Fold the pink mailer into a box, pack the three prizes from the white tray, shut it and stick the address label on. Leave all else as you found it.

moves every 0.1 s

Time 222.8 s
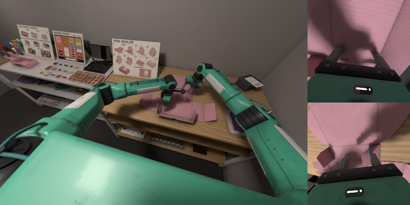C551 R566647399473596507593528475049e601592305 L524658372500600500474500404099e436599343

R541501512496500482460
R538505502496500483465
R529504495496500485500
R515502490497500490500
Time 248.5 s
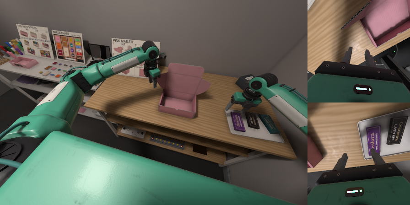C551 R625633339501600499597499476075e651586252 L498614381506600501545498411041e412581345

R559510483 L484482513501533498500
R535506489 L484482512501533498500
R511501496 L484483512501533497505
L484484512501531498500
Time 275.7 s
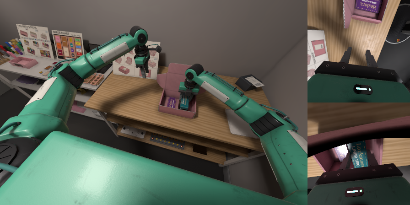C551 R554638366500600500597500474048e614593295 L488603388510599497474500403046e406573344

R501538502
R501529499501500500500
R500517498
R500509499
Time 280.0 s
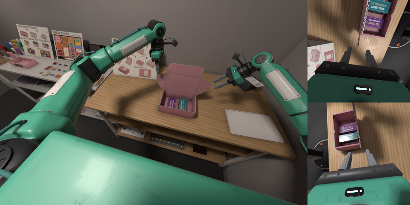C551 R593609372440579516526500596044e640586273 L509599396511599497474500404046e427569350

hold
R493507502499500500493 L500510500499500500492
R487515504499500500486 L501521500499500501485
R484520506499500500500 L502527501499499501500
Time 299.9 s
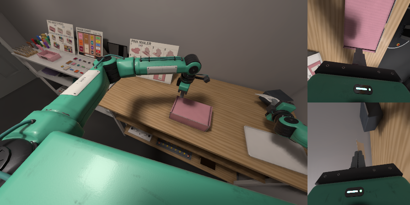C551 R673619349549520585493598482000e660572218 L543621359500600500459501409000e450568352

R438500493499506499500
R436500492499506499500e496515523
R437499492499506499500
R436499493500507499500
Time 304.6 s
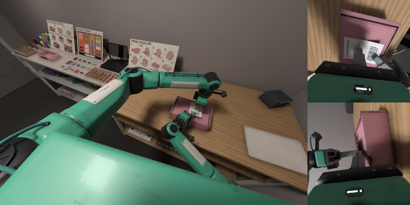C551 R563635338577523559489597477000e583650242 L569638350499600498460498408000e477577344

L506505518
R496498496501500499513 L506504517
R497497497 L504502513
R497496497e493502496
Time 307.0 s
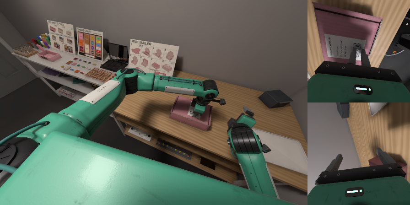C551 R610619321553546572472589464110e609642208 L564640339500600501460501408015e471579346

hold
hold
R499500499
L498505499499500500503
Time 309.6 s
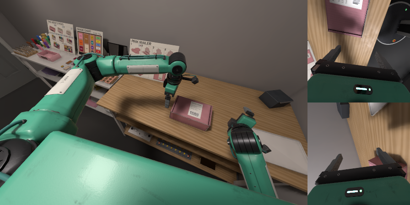C551 R610619321553545571472589464110e608643208 L524614348500600500460500408110e432566352

hold
hold
hold
hold
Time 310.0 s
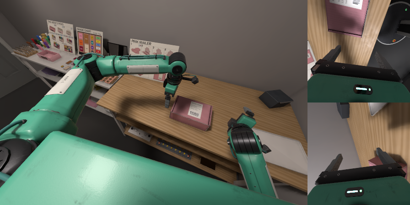C551 R610619321553545571473589464110e608643207 L524614348500600500460500408110e432566352

hold
hold
hold
hold
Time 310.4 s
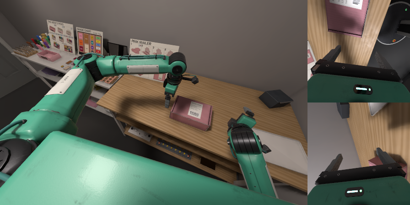C551 R610619321553545571473589464110e608643207 L524614348500600500460500408110e432566352

done
